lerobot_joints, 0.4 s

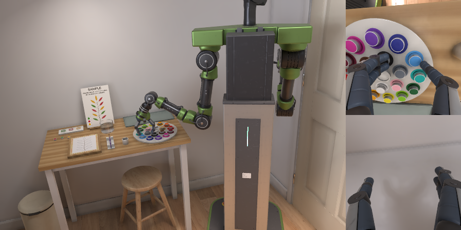R joints 0 15 138 0 -110 0, 619 -223 1155, 99 0 -13, 13 0 99, 126, tips 0 -75 146, 12 74 147, -12 74 147. L joints 88 0 119 -12 -85 -162, 77 627 849, 2 -6 -100, -31 95 -7, 66, tips 0 45 147, 12 -38 147, -12 -38 147. Torso joints 575. Base. Camera -1658 29 1746, 89 21 -40, 20 -98 -7
{"right_j1.pos": 0.1, "right_j2.pos": 15.4, "right_j3.pos": 137.8, "right_j4.pos": 0.1, "right_j5.pos": -110.3, "right_j6.pos": 0.1, "right_grip.pos": 100, "right_thumb_x.pos": 0.0, "right_thumb_y.pos": -75.0, "right_thumb_z.pos": 145.5, "right_index_x.pos": 11.5, "right_index_y.pos": 73.7, "right_index_z.pos": 146.7, "right_middle_x.pos": -11.5, "right_middle_y.pos": 73.7, "right_middle_z.pos": 146.7, "left_j1.pos": 88.0, "left_j2.pos": 0.0, "left_j3.pos": 119.3, "left_j4.pos": -11.7, "left_j5.pos": -85.1, "left_j6.pos": -162.1, "left_grip.pos": 52, "left_thumb_x.pos": 0.0, "left_thumb_y.pos": 45.1, "left_thumb_z.pos": 146.8, "left_index_x.pos": 11.5, "left_index_y.pos": -38.1, "left_index_z.pos": 146.5, "left_middle_x.pos": -11.5, "left_middle_y.pos": -38.1, "left_middle_z.pos": 146.6, "t1.pos": 574.9, "forward.pos": 0.0, "left.pos": 0.0, "turn_left.pos": 0.0}

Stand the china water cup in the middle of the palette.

{"right_j1.pos": 0.1, "right_j2.pos": 15.3, "right_j3.pos": 137.8, "right_j4.pos": 0.1, "right_j5.pos": -110.3, "right_j6.pos": 0.2, "right_grip.pos": 100, "right_thumb_x.pos": 0.0, "right_thumb_y.pos": -74.8, "right_thumb_z.pos": 145.6, "right_index_x.pos": 11.5, "right_index_y.pos": 73.6, "right_index_z.pos": 146.8, "right_middle_x.pos": -11.5, "right_middle_y.pos": 73.6, "right_middle_z.pos": 146.8, "left_j1.pos": 88.4, "left_j2.pos": 4.8, "left_j3.pos": 116.7, "left_j4.pos": -18.8, "left_j5.pos": -90.3, "left_j6.pos": -151.8, "left_grip.pos": 52, "left_thumb_x.pos": 0.0, "left_thumb_y.pos": 42.1, "left_thumb_z.pos": 145.7, "left_index_x.pos": 11.5, "left_index_y.pos": -40.3, "left_index_z.pos": 146.4, "left_middle_x.pos": -11.5, "left_middle_y.pos": -40.0, "left_middle_z.pos": 146.4, "t1.pos": 575.5, "forward.pos": -0.1, "left.pos": 0.1, "turn_left.pos": 0.0}
